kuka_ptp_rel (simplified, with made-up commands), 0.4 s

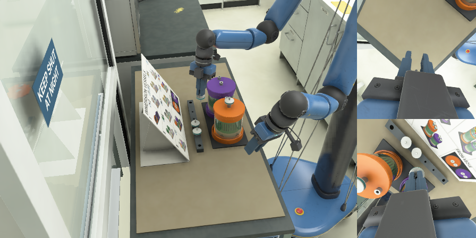R joints -25 34 75 6 -98 -28, 600 50 180, 11 16 -98, 81 -58 0, 6. L joints 39 16 108 25 -111 -90, 488 436 219, 38 -20 -90, -84 -48 -24, 25. Torso joints 832. Base. Camera 765 1216 1026, -4 -77 -64, -99 10 -5

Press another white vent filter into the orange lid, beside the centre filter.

R: PTP_REL {A1 -5.76, A2 -1.95, A3 10.57, A4 -4.13, A5 -6.73, A6 20.58}
R: GRIP(0.4)
L: PTP_REL {A1 -0.04, A2 -0.02, A3 0.06, A4 -0.02, A5 -0.01, A6 0.04}
